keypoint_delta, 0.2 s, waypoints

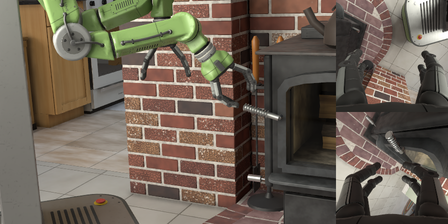R 193 333 1559, 61 79 7, 77 -61 16, 48, tips 18 -32 147, 18 32 146, -18 32 146, -18 -32 146. L -23 305 1816, 2 100 -5, -100 2 4, 126, tips 18 74 147, 18 -74 147, -18 -74 147, -18 74 147. Camera 991, -1 23 97, 100 5 0

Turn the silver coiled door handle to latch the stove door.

R500500500503496501496502499t500500500i500500500m500500500r500500500 L500511501500499499500499499
